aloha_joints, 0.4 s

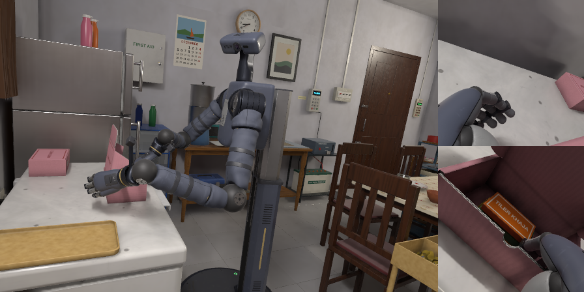R joints 41 17 -71 108 17 -81 51, 446 50 868, -1 -1 -100, 90 43 -2, 51, tips 15 15 124, 22 83 125, 3 79 125, -13 79 122, -27 81 109. L joints 5 20 17 102 66 -67 33, 543 265 948, 21 -89 -41, -94 -30 17, 68, tips 15 -4 124, 21 -87 126, 4 -87 126, -12 -87 122, -27 -89 109. Torso joints 741. Base. Camera 313 1218 1281, -15 -97 -19, -99 13 10
[0.085, 0.341, 0.299, 1.773, 1.151, -1.161, 0.584, 0.71, 0.015, -0.004, 0.124, 0.021, -0.087, 0.126, 0.004, -0.087, 0.126, -0.012, -0.087, 0.122, -0.027, -0.089, 0.109, 0.711, 0.290, -1.233, 1.893, 0.299, -1.414, 0.884, 0.53, 0.015, 0.015, 0.124, 0.022, 0.083, 0.125, 0.003, 0.079, 0.125, -0.013, 0.079, 0.122, -0.027, 0.081, 0.109, 0.741, 0.000, 0.000, 0.000]

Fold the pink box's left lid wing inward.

[0.075, 0.315, 0.267, 1.858, 1.088, -1.157, 0.654, 0.73, 0.015, -0.002, 0.124, 0.021, -0.087, 0.126, 0.004, -0.088, 0.125, -0.012, -0.087, 0.122, -0.027, -0.089, 0.109, 0.710, 0.281, -1.240, 1.849, 0.326, -1.413, 0.869, 0.58, 0.015, 0.015, 0.124, 0.023, 0.088, 0.126, 0.002, 0.082, 0.126, -0.013, 0.079, 0.122, -0.027, 0.082, 0.109, 0.741, 0.000, 0.000, 0.000]
